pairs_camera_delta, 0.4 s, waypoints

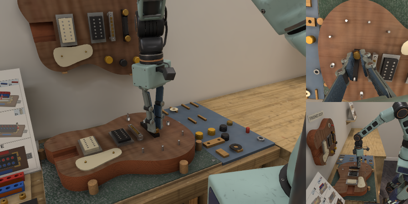R 6 63 717, 5 93 36, -68 30 -67, 18. Base. Camera 412, -5 -93 -36

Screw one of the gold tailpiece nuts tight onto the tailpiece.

position x=+0 y=+0 z=+0 grip=+15 | base forward=+0 left=+0 turn_left=+0.0
